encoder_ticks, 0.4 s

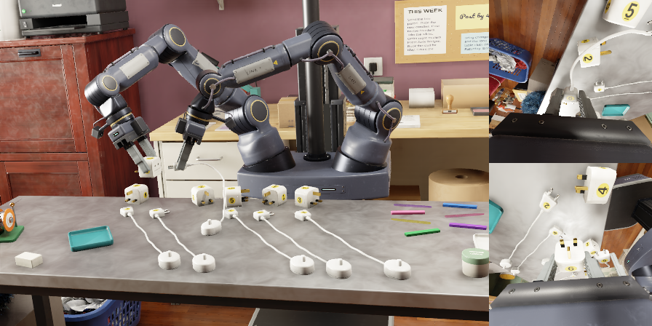R joints 31 31 13 70 3 81 -106, 509 -350 125, 4 50 -87, -100 8 0, 49. L joints -44 60 16 65 -24 50 -5, 434 -296 107, 15 -39 -91, 93 36 0, 31. Torso joints 410. Camera 1940 283 526, -93 -25 -26, -24 97 -7
2403,2397,2196,2843,2087,2973,840,49,1547,2733,2230,2782,1772,2621,1994,31,410

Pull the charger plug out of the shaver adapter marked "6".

2355,2446,2139,2765,2120,2835,1112,39,1533,2810,2201,2762,1759,2556,2027,0,410
